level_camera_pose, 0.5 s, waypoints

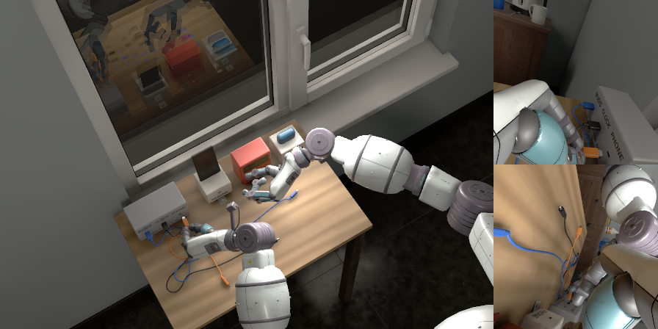R -115 1852 907, -88 41 22, -21 8 -98, 14, tips 22 33 153, 23 82 154, 9 54 92. L -292 1897 787, -45 63 64, 78 -7 62, 0, tips 19 -47 154, 25 -66 155, 9 -55 86. Base. Camera 1946, -6 88 46, 100 7 0
R471963477412541522479508402014t500500500i500500500m500500500 L427974447455563564578493562000t500500500i500500500m500500500 B500500500

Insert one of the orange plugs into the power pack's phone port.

R471963477412541522479508403014 L426975449455563563578493562000t503491497i501509497m500500497
